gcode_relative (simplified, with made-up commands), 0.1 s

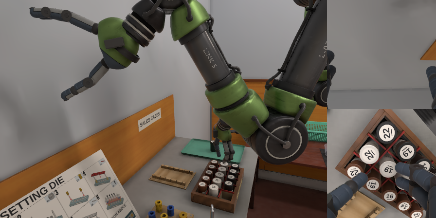R 371 -135 118, -2 3 -100, -71 70 4, 39, tips 0 -29 145, 12 28 146, -12 28 146. L 559 468 601, 88 46 -13, -11 -6 -99, 126, tips 0 75 145, 12 -74 147, -12 -74 147. Base. Camera 201 748 604, 44 -86 -28, -90 -44 -6

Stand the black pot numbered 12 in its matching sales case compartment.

T1 G91 G1 X9.7 Y-22.3 Z0.2 A0.0 B0.0 C0.0 S39.1
